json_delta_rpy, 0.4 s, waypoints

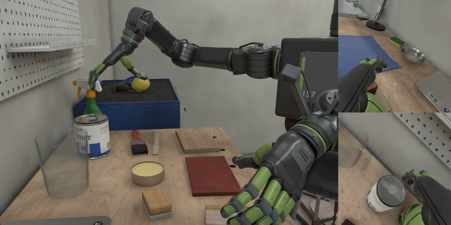R 395 -527 217, -7 12 -99, 84 -53 -12, 96, tips 15 -36 106, 21 130 107, 4 130 108, -13 131 105, -31 124 84. L 592 -29 140, 34 -74 -58, -91 -42 1, 96, tips 15 36 106, 21 -129 107, 4 -130 108, -13 -131 104, -31 -125 83. Camera 941 160 370, -72 -64 -27, -66 75 -1

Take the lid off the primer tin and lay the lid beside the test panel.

{"right": {"position": {"x": 29.1, "y": -22.3, "z": -21.7}, "rotation": {"roll": -4.9, "pitch": 2.9, "yaw": -8.4}, "thumb": {"thumb_x": 0.0, "thumb_y": 0.1, "thumb_z": 0.0}, "index": {"index_x": 0.0, "index_y": -0.3, "index_z": -0.1}, "middle": {"middle_x": 0.1, "middle_y": -0.1, "middle_z": 0.4}, "ring": {"ring_x": 0.1, "ring_y": -0.7, "ring_z": 0.3}, "little": {"little_x": -0.4, "little_y": 0.8, "little_z": -1.3}}, "left": {"position": {"x": -0.2, "y": 0.0, "z": 0.5}, "thumb": {"thumb_x": 0.3, "thumb_y": 0.2, "thumb_z": 0.4}, "index": {"index_x": -0.1, "index_y": 0.5, "index_z": 0.5}, "middle": {"middle_x": 0.1, "middle_y": -0.7, "middle_z": -0.3}, "ring": {"ring_x": 0.0, "ring_y": -0.1, "ring_z": -0.1}, "little": {"little_x": 0.0, "little_y": 0.0, "little_z": -0.2}}}
